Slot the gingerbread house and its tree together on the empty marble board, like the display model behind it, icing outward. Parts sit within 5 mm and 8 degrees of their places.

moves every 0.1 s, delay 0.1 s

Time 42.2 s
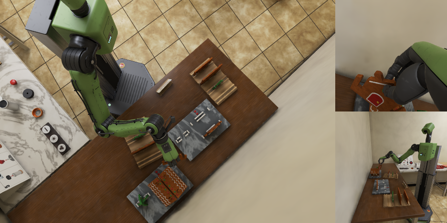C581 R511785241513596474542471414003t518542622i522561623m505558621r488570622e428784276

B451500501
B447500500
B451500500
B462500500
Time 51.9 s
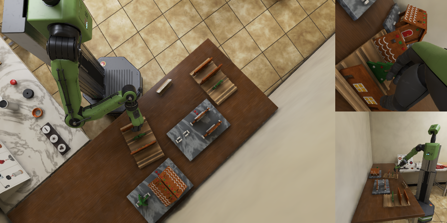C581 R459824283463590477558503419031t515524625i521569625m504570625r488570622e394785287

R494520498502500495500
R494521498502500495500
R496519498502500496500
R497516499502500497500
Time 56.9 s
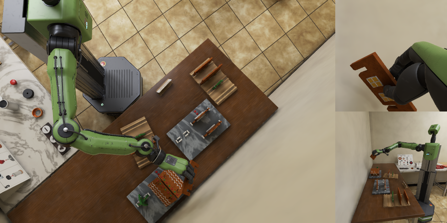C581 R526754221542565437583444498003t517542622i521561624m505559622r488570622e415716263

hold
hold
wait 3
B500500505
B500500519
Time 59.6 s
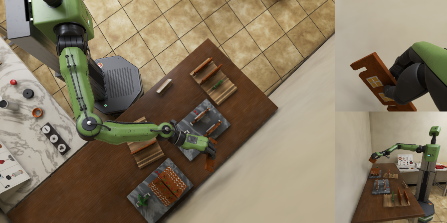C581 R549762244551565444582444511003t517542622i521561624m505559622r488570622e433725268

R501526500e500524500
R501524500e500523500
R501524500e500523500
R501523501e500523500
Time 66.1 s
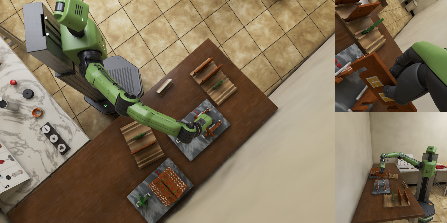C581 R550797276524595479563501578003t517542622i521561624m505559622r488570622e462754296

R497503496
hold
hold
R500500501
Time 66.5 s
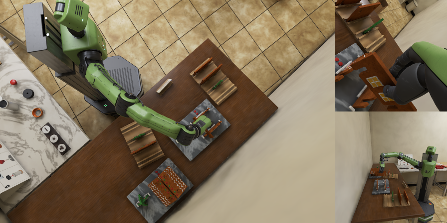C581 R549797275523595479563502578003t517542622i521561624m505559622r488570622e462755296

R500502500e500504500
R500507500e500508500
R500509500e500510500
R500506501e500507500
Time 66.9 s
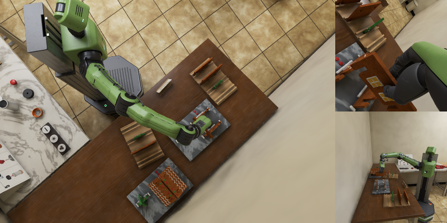C581 R549800275523595479563502578003t517542622i521561624m505559622r488570622e462757296

hold
hold
hold
hold
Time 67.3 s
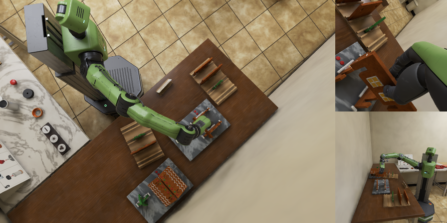C581 R549800275523595479563502578003t517542622i521561624m505559622r488570622e462758296

hold
R499497500
R499495501
R500500503
R502508504
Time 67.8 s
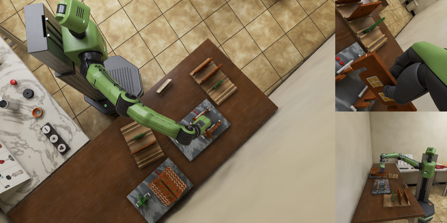C581 R549800275523595479563502578003t517542622i521561624m505559622r488570622e462758296

R503517503
R503521503
R503520503
R502515503
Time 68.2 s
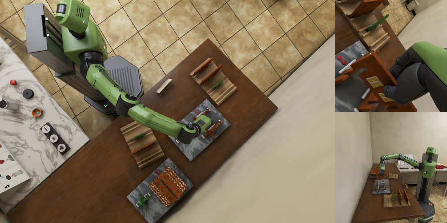C581 R551807276523595479563502578003t517542622i521561624m505559622r488570622e462759295

R501508502
hold
hold
hold
R500492500
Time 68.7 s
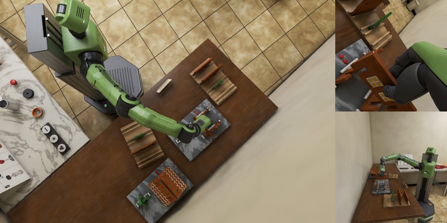C581 R551810277523595479563502578003t517542622i521561624m505559622r488570622e462759295

R500484500
R500475501499500500500
R499473501
R498478499
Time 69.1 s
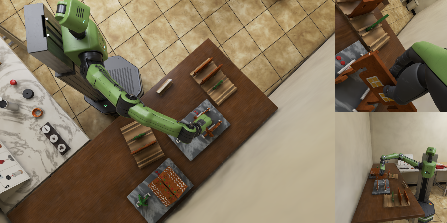C581 R551802277523595478563502578003t517542622i521561624m505559622r488570622e462757297

R497486497
R496496496501500500500
R497504496501500501500
R498505497
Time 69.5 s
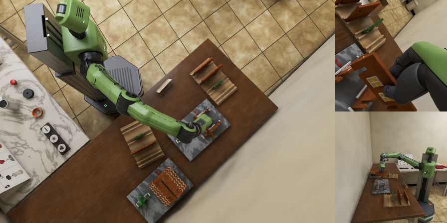C581 R549798276523595479563502578003t517542622i521561624m505559622r488570622e462757297

hold
hold
hold
R499497500
R499496501
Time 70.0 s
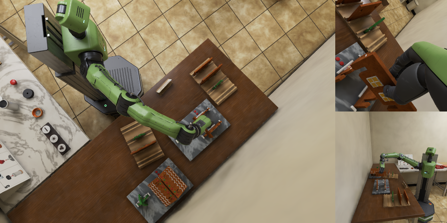C581 R549799275522595479563503578003t517542622i521561624m505559622r488570622e462758297

R501503502
R503513504
R503520503500499500500
R503522503
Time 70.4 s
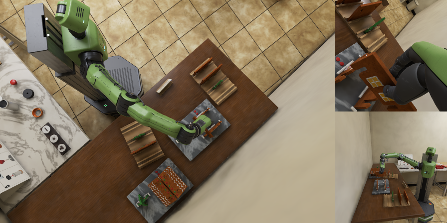C581 R550802276522595479563503578003t517542622i521561624m505559622r488570622e462758296

R502519502
R502514503
R502508502
hold
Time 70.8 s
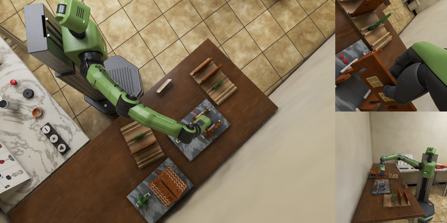C581 R551809277522595479562503578003t517542622i521561624m505559622r488570622e462759295

R500500500500500500500
hold
hold
hold
R500498501
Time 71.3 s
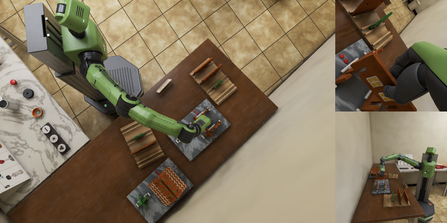C581 R551810277522595479562503578003t517542622i521561624m505559622r488570622e462759295

hold
hold
hold
R500494500
R500487500
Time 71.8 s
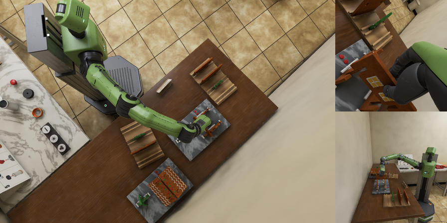C581 R551809277522595479562503578003t517542622i521561624m505559622r488570622e462758295

R500479501
R500476501
R498479499500500500500e501499505
R497485497500501500500e501504504
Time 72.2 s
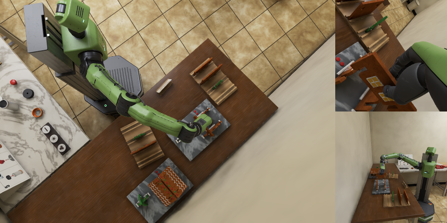C581 R551800277523595478563503578003t517542622i521561624m505559622r488570622e462755297

R496494496e500508502
R498498496
hold
R499501499500500500500
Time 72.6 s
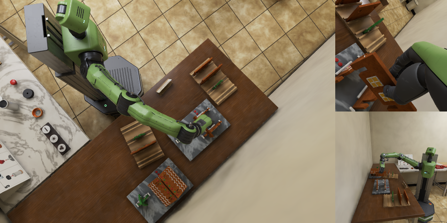C581 R550798275522595479563503578003t517542622i521561624m505559622r488570622e463757297

hold
hold
R500499501
R500494501e500495500
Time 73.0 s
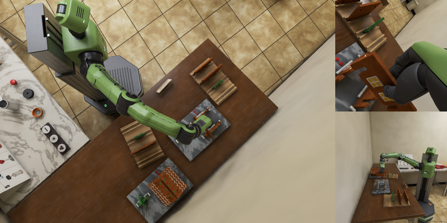C581 R549798275522595479563503577003t517542622i521561624m505559622r488570622e463757297

R500487501e500488500
R500483500e500483500
R499485500e500485499
Re500492499
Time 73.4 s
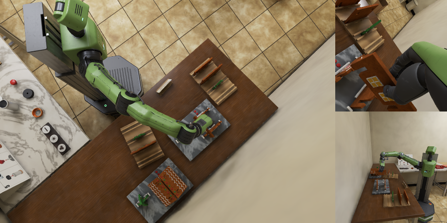C581 R549792275522595479563503578003t517542622i521561624m505559622r488570622e463752297

R500499500
hold
hold
hold
B500500502
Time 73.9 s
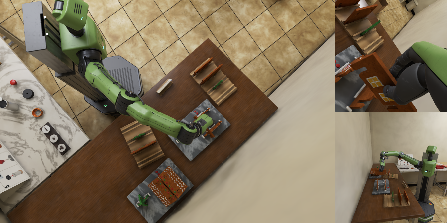C581 R549792275522595479563503578003t517542622i521561624m505559622r488570622e463752297

B500500506
R500499501 B500500510
R500499501
hold
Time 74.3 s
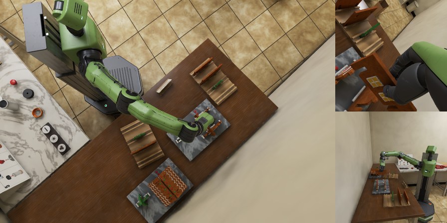C581 R552792279523595479562503579003t517542622i521561624m505559622r488570622e464751299

hold
hold
hold
hold
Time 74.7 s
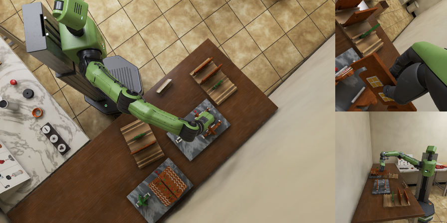C581 R552792278523595479562503579003t517542622i521561624m505559622r488570622e464751299

R497503496
R495509493501500501500
R496518492
R498525495501500501500
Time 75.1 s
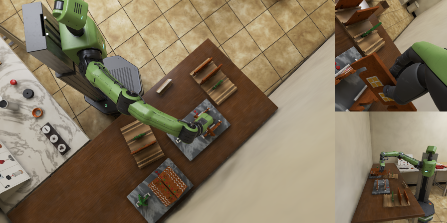C581 R550796276522596480562502579003t517542622i521561624m505559622r488570622e464753297

R501527499
R502526502
R502522503500500499500
R502516503
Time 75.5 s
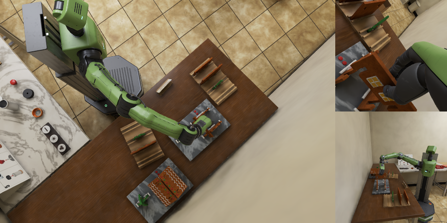C581 R551807276522596480562502579003t517542622i521561624m505559622r488570622e463756294

R502508502
hold
R500500501500500500500
hold
R500499500
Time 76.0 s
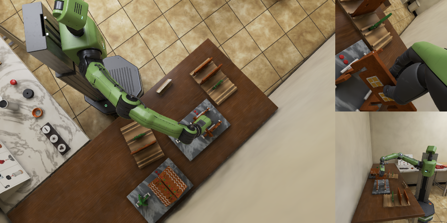C581 R551809277522595480562502579003t517542622i521561624m505559622r488570622e463756294

hold
R500495500
R500489501
R500481501
R500475501
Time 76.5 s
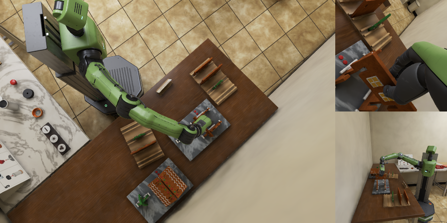C581 R551806277522596480562502579003t517542622i521561624m505559622r488570622e463755295

R499473500
R498474500
R498481500
R498493499
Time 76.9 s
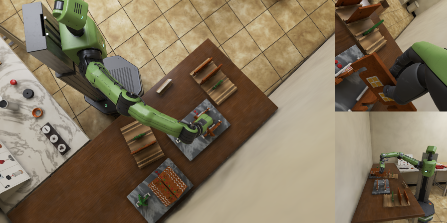C581 R551796277522595480562502579003t517542622i521561624m505559622r488570622e464753297

R499501498
hold
hold
hold
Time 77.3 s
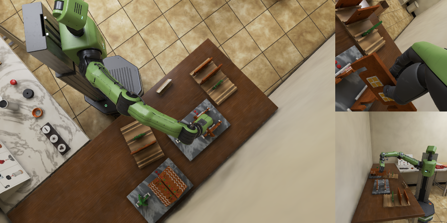C581 R550795276522595480562502579003t517542622i521561624m505559622r488570622e464753297

hold
hold
R500500501
hold
R500500501
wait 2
R498501499500500501500
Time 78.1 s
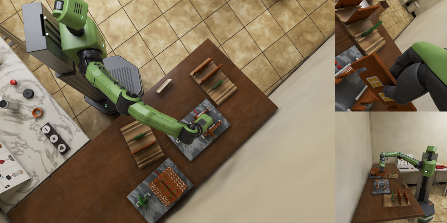C581 R550796276522595480562502579003t517542622i521561624m505559622r488570622e464753297

R497504497
R499513498
R501521500
R502524502
